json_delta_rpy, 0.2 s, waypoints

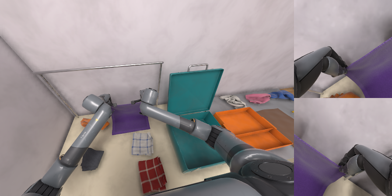R 607 -72 170, 17 0 -99, 99 1 17, 0, tips 15 40 124, 24 52 125, 6 52 126, -13 48 121. L 606 161 171, 17 0 -99, -99 0 -17, 0, tips 16 -39 125, 24 -52 125, 6 -51 125, -13 -48 121. Base. Head -10 45. Camera 130 -14 681, 70 -12 -71, -17 -98 0

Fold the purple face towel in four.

{"right": {"position": {"x": 3.4, "y": 0.5, "z": -2.2}, "rotation": {"roll": -0.1, "pitch": -0.5, "yaw": 0.0}, "thumb": {"thumb_x": 4.4, "thumb_y": 21.4, "thumb_z": -8.3}, "index": {"index_x": -0.9, "index_y": -10.6, "index_z": -4.5}, "middle": {"middle_x": 0.0, "middle_y": -8.8, "middle_z": -4.4}, "ring": {"ring_x": 0.5, "ring_y": 0.0, "ring_z": 0.0}}, "left": {"position": {"x": 3.5, "y": 0.7, "z": -2.8}, "rotation": {"roll": -0.1, "pitch": -0.3, "yaw": 0.0}, "thumb": {"thumb_x": 3.0, "thumb_y": -23.0, "thumb_z": -8.6}, "index": {"index_x": -1.0, "index_y": 14.5, "index_z": -5.2}, "middle": {"middle_x": 0.0, "middle_y": 6.8, "middle_z": -3.1}, "ring": {"ring_x": -0.5, "ring_y": -0.6, "ring_z": 0.0}}, "base": {"forward": -0.1, "left": 0.0, "turn_left": 0.0}}
